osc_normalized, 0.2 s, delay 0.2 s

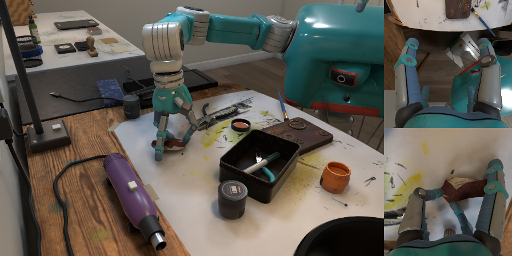R 597 -450 10, 1 11 -99, -13 -98 -12, 21, tips 0 -20 122, 86 0 116, 0 14 119, -85 0 117. L 417 -38 277, 0 0 -100, 0 -100 0, 126, tips 0 73 123, 73 0 123, 0 -73 123, -73 0 123. Camera 1125 -276 369, -83 -22 -52, -26 96 1

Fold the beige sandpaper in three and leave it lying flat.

[0.001, 0.014, 0.028, 0.000, 0.000, 0.000, 0.29, 0.000, 0.000, 0.000, 0.000, 0.000, 0.000, 0.000, 0.024, 0.011, -0.005, 0.000, -0.006, 0.000, 0.000, 0.000, 0.000, 0.000, 0.000, -1.00, 0.000, 0.000, 0.000, 0.000, 0.000, 0.000, 0.000, 0.000, 0.000, 0.000, 0.000, 0.000]
